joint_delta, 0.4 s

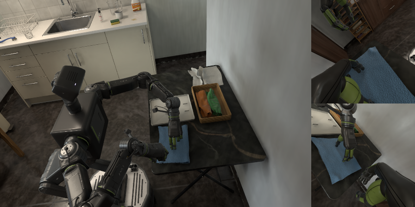R joints 100 66 -85 132 76 -70 45, 407 -185 137, 0 0 -100, 91 42 1, 25, tips 15 27 125, 23 66 125, 6 66 125, -10 40 66, -21 39 59. L joints 84 26 -87 85 107 -60 -40, 481 -3 34, -1 1 -100, 5 100 1, 85, tips 15 4 124, 24 -97 125, 6 -97 126, -10 -41 66, -21 -40 60. Torso joints 252. Base. Camera 529 -786 1029, -10 74 -66, 99 0 -15

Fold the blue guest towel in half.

R500500500500500500500499t500501500i500500500m500500500r500500499l501500500 L483497495497488513494499t500500500i500500501m500500500l499500499 B500500500
